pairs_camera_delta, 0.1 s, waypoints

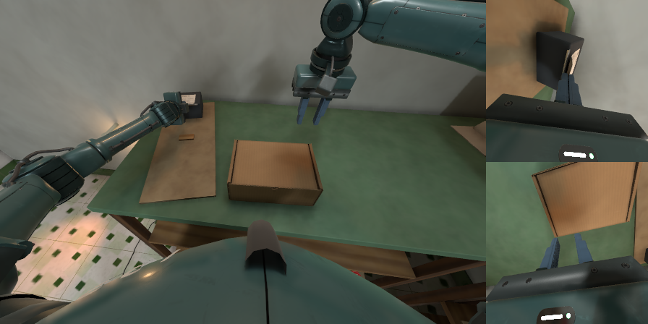R 163 -108 446, 1 60 80, -100 -7 6, 30. L -247 -237 729, -1 -45 89, -3 -89 -45, 0. Base. Head 5 48. Camera 485, 0 -67 -74

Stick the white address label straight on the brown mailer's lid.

R: position x=+0 y=+0 z=+1 rotation rx=+0.1 ry=-0.4 rz=-0.2 | L: position x=+20 y=-3 z=-78 rotation rx=+5.0 ry=-0.4 rz=+0.3 grip=-1 | base forward=+0 left=+0 turn_left=+0.0 | head pan=-0.3 tilt=+0.0
